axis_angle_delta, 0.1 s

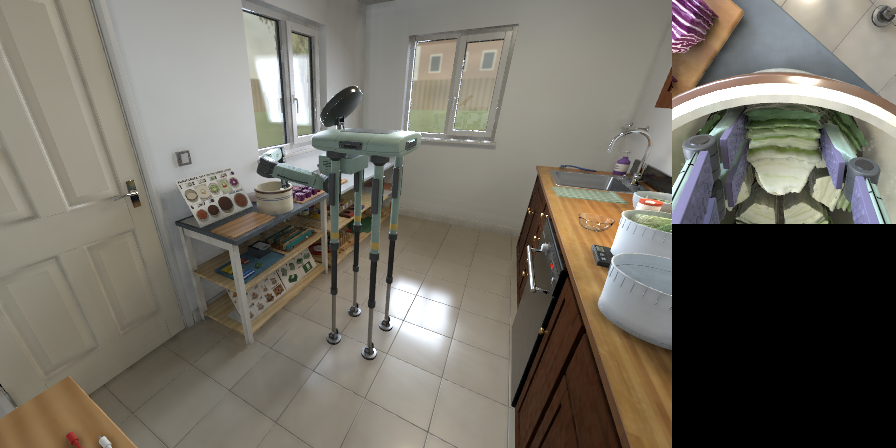R 609 -53 915, -7 -6 -100, -64 77 0, 52. Base. Camera -628 1330 1467, 47 -78 -41, -86 -52 -1

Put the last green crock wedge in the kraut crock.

position: -0.2 -0.1 -4.4; rotation: -0.62 -0.79 0.01 0.2; gripper: 4.0
base: 0.0 0.0 0.0
